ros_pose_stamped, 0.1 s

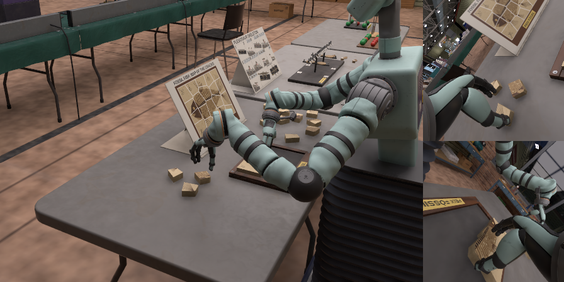R 409 99 52, -2 22 -98, -15 97 22, 65, tips 12 0 104, 18 78 106, 4 78 105. L 520 372 103, 1 0 -100, -94 34 -1, 51, tips 13 -7 105, 18 -71 106, 3 -70 105. Base. Camera -55 1443 771, 41 -80 -44, -88 -47 2
right_pose: {position: {x: 0.4087, y: 0.0991, z: 0.0521}, orientation: {x: 0.074, y: -0.991, z: -0.109, w: 0.001}}
right_gripper: {position: 0.0648}
right_thumb: {thumb_x: 0.0124, thumb_y: 0.0004, thumb_z: 0.1043}
right_index: {index_x: 0.0176, index_y: 0.0777, index_z: 0.1057}
right_middle: {middle_x: 0.0037, middle_y: 0.0779, middle_z: 0.1055}
left_pose: {position: {x: 0.5204, y: 0.3723, z: 0.1028}, orientation: {x: -0.576, y: 0.818, z: -0.004, w: 0.002}}
left_gripper: {position: 0.0508}
left_thumb: {thumb_x: 0.0127, thumb_y: -0.0072, thumb_z: 0.1046}
left_index: {index_x: 0.0178, index_y: -0.0708, index_z: 0.1055}
left_middle: {middle_x: 0.0031, middle_y: -0.0705, middle_z: 0.1051}
base: {forward: 0.0000, left: 0.0000, turn_left: 0.000}

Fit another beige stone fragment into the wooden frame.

right_pose: {position: {x: 0.4170, y: 0.0763, z: 0.0669}, orientation: {x: -0.004, y: -0.995, z: -0.096, w: 0.009}}
right_gripper: {position: 0.0594}
right_thumb: {thumb_x: 0.0124, thumb_y: 0.0044, thumb_z: 0.1043}
right_index: {index_x: 0.0176, index_y: 0.0756, index_z: 0.1057}
right_middle: {middle_x: 0.0037, middle_y: 0.0749, middle_z: 0.1055}
left_gripper: {position: 0.0516}
left_thumb: {thumb_x: 0.0128, thumb_y: -0.0066, thumb_z: 0.1045}
left_index: {index_x: 0.0177, index_y: -0.0705, index_z: 0.1055}
left_middle: {middle_x: 0.0032, middle_y: -0.0706, middle_z: 0.1051}
base: {forward: 0.0000, left: -0.0002, turn_left: 0.000}
